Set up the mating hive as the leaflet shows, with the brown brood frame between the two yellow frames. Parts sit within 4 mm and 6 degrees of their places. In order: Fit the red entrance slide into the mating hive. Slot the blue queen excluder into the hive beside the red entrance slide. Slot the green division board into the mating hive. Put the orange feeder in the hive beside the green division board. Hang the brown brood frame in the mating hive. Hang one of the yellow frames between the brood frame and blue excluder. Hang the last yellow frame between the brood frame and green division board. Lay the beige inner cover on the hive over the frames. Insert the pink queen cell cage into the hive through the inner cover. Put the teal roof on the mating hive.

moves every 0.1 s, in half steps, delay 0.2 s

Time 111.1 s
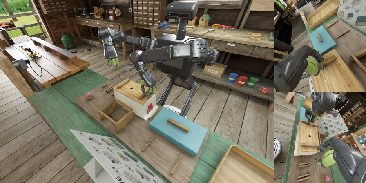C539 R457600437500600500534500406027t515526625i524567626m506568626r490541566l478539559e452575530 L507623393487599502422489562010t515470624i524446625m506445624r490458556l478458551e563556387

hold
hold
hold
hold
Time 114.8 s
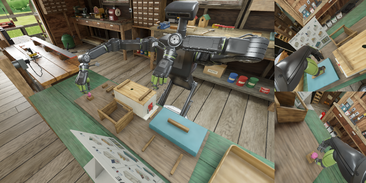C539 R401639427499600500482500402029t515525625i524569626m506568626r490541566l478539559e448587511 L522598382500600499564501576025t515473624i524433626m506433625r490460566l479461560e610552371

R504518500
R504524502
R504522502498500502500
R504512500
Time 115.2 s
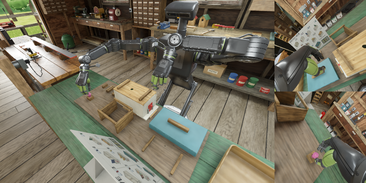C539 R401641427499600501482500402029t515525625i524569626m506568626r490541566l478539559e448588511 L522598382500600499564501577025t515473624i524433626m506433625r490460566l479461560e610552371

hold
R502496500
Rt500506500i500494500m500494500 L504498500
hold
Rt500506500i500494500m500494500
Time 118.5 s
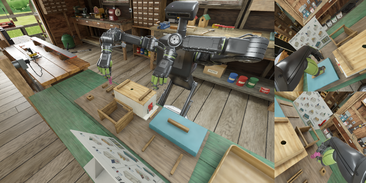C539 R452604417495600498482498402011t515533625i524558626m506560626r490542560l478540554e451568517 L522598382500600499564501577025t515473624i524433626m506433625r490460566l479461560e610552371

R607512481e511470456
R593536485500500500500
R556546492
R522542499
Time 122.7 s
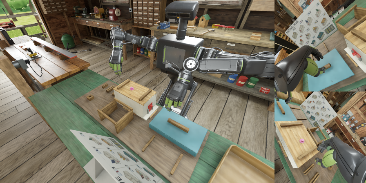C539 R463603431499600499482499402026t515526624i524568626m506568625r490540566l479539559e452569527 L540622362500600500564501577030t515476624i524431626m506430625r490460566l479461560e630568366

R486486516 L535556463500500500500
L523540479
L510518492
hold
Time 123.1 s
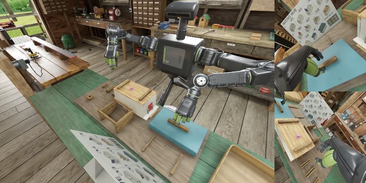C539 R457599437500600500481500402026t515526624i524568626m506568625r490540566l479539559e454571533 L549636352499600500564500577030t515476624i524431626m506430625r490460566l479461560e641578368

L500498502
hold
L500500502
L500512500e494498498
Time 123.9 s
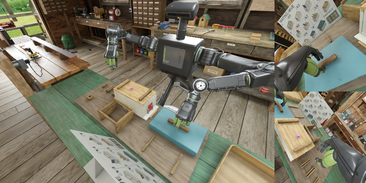C539 R457599437500600500481500402026t515526624i524568626m506568625r490540566l479539559e454571533 L549642351499600500564501577030t515476624i524431626m506430625r490460566l479461560e641579367

hold
hold
Lt500494500i500506500m500505500
hold
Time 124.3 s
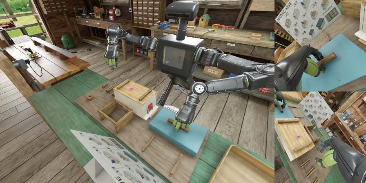C539 R457599437499600500481500402026t515526624i524568626m506568625r490540566l479539559e454571533 L549645351499600500564501577030t515476624i524431626m506431625r490460566l479461560e640581367

R500498502 Lt500494500i500506500m500505500
Lt500495500i500506500m500505500
Lt500495500i500506500m500505500
Lt500501500i500501500m500505500
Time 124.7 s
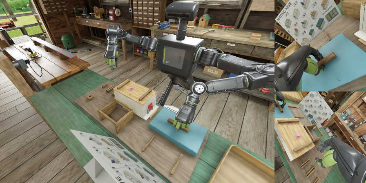C539 R457599437499600500481500402026t515526624i524568626m506568625r490540566l479539559e454572533 L549645351499600500564501577018t515470625i524438626m506436625r490460566l479461560e640581367

Lt500497499i499503499m500501500
Lt501491497i499505498m500502498r500500499l500500499
Lt501487496i499507498m500503498r500500497l500500497
Lt501486496i499507498m500504498l501500497
L500494500r500500497
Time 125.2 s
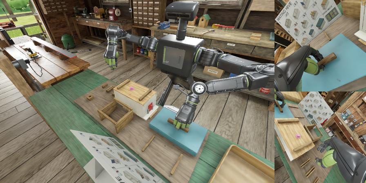C539 R457599437500600500481500402026t515526624i524568626m506568625r490540566l479539559e454572533 L549645351499600500564501577014t515469624i524440626m506439625r490460565l479461559e640581367

L500476500m499505498r500500497l501499498
L500454500r500500497l500500498
L500442502r500500497l500500498
L502444502r500500497l500500498
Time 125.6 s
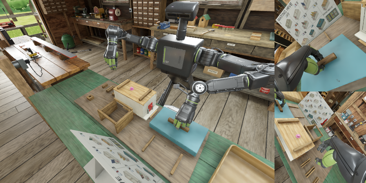C539 R457599437500600500481500402026t515526624i524568626m506568625r490540566l479539559e454572533 L549642351499600500564501577014t515468624i524440626m506439625r490460561l479460556e641580367

L502462502
Lr500499498l500499498
hold
hold
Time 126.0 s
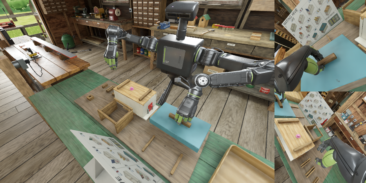C539 R457599437499600500481500402026t515526624i524568626m506568625r490540566l479539559e454572533 L549634351499600500564501577013t514468624i524440626m506439625r491460558l479460553e642577368

Lt502488497r499499499l500499499
hold
L500496502
L498496502i498508497r500498499
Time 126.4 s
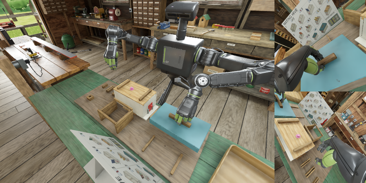C539 R457599437500600500481500402026t515526624i524568626m506568625r490540566l479539559e454572533 L549634351499600500564501577014t515468624i524440626m506439625r490459557l478459552e642577368

hold
hold
hold
L502474504
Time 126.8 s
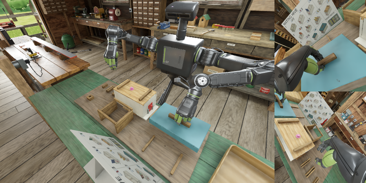C539 R457599437500600500481500402026t515526624i524568626m506568625r490540566l479539559e454572533 L548634351499600500564501577014t515468625i524440626m506439625r490457556l478458551e641577368

L500448504
L494416510e494466504
L483392518e482452503
L463388535e460442501
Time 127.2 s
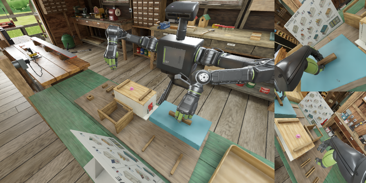C539 R457599437499600500481500402026t515526624i524568626m506568625r490540566l479539559e454572533 L548627351499600500564501577014t515468625i524440626m506439625r490457556l478458551e642576368

L446400554500498500500e438438500
L428422572e418436500
L417448582e404440503
L411468587502500502500e396448509
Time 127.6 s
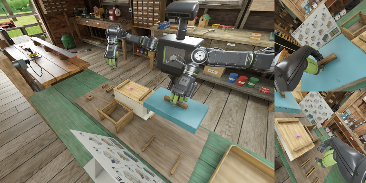C539 R457599437499600500481500402026t515526624i524568626m506568625r490540566l479539559e454571533 L539605360499600500564501577014t515468625i524440626m506439625r490457556l478458551e634564369

L409478589e391454517
L409488589502498502500e387462523
L409496589e385468531
L411506589e385478537
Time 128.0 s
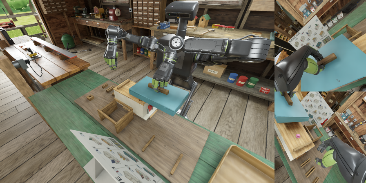C539 R457599437500600500481500402026t515526624i524568626m506568625r490540566l479539559e454571533 L519599379498600500563501577014t515468625i524440626m506439625r490457556l478458551e612552371

L413514587500500502500e389488543
L415524583e393498547
L424532576502498502500e403508545
L450538551e433514530
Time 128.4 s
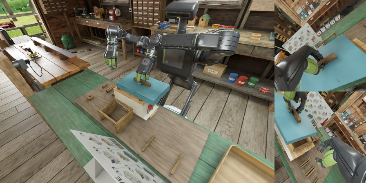C539 R456599437500600500481500402026t515526624i524568626m506568625r490540566l479539559e454571533 L501601396498600501563501578014t515468625i524440626m506439625r490457556l478458551e587547378

L477536525i499507498
L496520508
hold
L504496500
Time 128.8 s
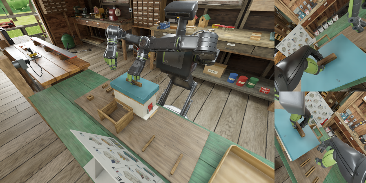C539 R456599437500600500481500402026t515526624i524568626m506568625r490540566l479539559e454571533 L489610408498600502562500578014t515468625i524440626m506439625r490457556l478458551e571550385

L504496500500500502500
hold
L502496500
hold
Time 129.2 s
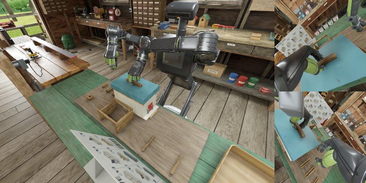C539 R457599437500600500481500402026t515526624i524568626m506568625r490540566l479539559e454571533 L489611408497600502562501578014t515468625i524440626m506439625r490457556l478458551e571550385

R504498500 L502502502500502502500
L502510502
L502510500
L502506500
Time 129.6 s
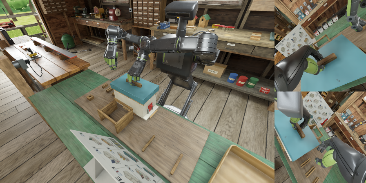C539 R457599437500600500481500402026t515526624i524568626m506568625r490540566l479539559e454571533 L489612408496600502563501578014t515468625i524440626m506439625r490457556l478458551e571550385

L502504500
L502508500
L504512500
L504512500
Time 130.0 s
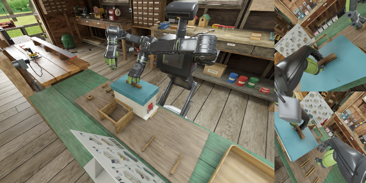C539 R457599437500600500481500402026t515526624i524568626m506568625r490540566l479539559e454571533 L488614408496600502563501578014t515468625i524440626m506439625r490457556l478458551e570551385

L504506500
hold
hold
L502498502t500493498i499503499m500502499
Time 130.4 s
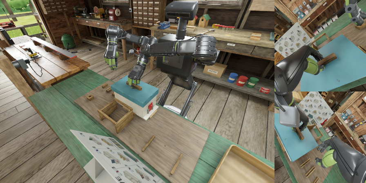C539 R457599437500600500481500402026t515526624i524568626m506568625r490540566l479539559e454571533 L488617408496600502563501578014t515468625i524440626m506439625r490457556l478458551e569553384

Lt499500500i500501500m500501500
Lt500502500i500498500m500498500
Lt500504500i500496500m500496500
Lt501507500i500491500m500492500r500501502l500501501
Lt501505500i500493500m500495500r500503503l500502504
Lt501502500r500502506l500501503
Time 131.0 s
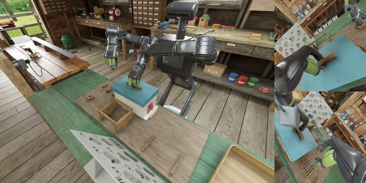C539 R457599437500600500481500402026t515526624i524568626m506568625r490540566l479539559e454571533 L488616408496600502563501578020t514472625i524437626m506436625r490457556l478458551e569553385

Li500500499r500501504l501501505
hold
Lr500500502l501501504
L504490500r500500502l500500502
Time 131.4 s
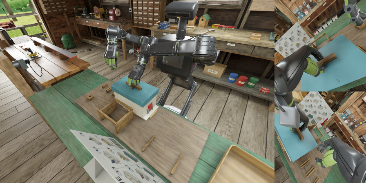C539 R457599437500600500481500402026t515526624i524568626m506568625r490540566l479539559e454571533 L488617408496600502563501578028t515475625i524432625m506432625r490460562l478460556e569553385

L506476502r500500502
L514454512t500511499i500488500m500488500r500500502l500500501
L525434525t500516499i500484500m500484500r500500502
L535420537t500513500
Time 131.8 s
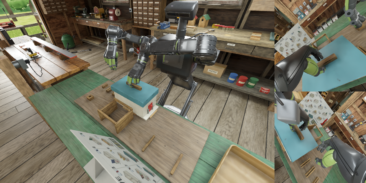C539 R457599437500600500481500402026t515526624i524568626m506568625r490540566l479539559e454571533 L489613408496600502563501578029t515476625i524431625m506431625r490460564l478461559e570552385

L539420541
L535434537
L527454529
L518474517
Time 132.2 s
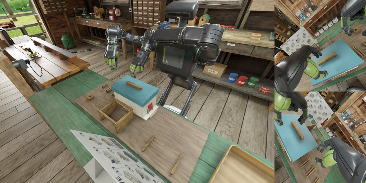C539 R457599437500600500481500402026t515526624i524568626m506568625r490540566l479539559e454571533 L495597416496600501563502578059t515491625i524416625m506416625r490460566l479461560e574544388

L508490506
hold
hold
hold
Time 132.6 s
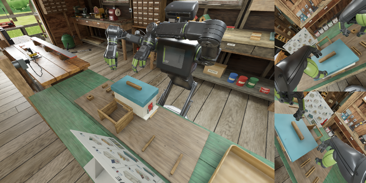C539 R457599437500600500481500402026t515526624i524568626m506568625r490540566l479539559e454571533 L498593419496600502563501578060t515491625i524416625m506416625r490460566l479461560e576540390

hold
hold
L504498498
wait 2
L504498500
hold
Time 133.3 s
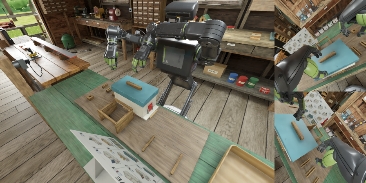C539 R457599437500600500481500402026t515526624i524568626m506568625r490540566l479539559e454571533 L498593419496600502563501578060t515491625i524416625m506416625r490460566l479461560e576540389

hold
hold
hold
hold
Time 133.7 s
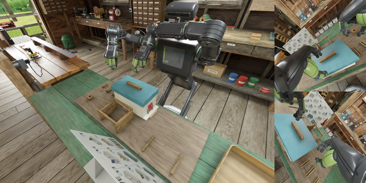C539 R457599437500600500481500402026t515526624i524568626m506568625r490540566l479539559e454571533 L498593419496600502563501578060t515491625i524416625m506416625r490460566l479461560e576540389

hold
hold
hold
hold
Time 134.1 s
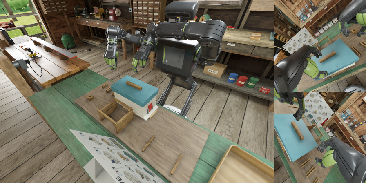C539 R457599437500600500481500402026t515526624i524568626m506568625r490540566l479539559e454571533 L498593419496600502563501578060t515491625i524416625m506416625r490460566l479461560e576540389

done
